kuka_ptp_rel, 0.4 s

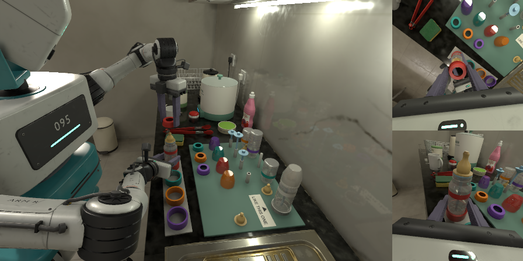R joints 83 -7 -122 100 -18 -33 -69, 323 293 57, 20 91 -37, 97 -22 -1, 54. L joints 128 70 -102 126 -66 102 119, 325 290 234, 1 0 -100, 88 -47 0, 55. Torso joints 385. Base. Camera 498 -359 589, -9 86 -51, 99 12 3

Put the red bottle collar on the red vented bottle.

R: PTP_REL {A1 0.03, A2 -0.02, A3 -0.01, A4 0.07, A5 0.04, A6 -0.08, A7 -0.02}
R: GRIP(43.9)
L: PTP_REL {A1 -3.38, A2 3.12, A3 -4.01, A4 4.45, A5 -5.90, A6 -5.07, A7 10.33}
L: GRIP(46.5)
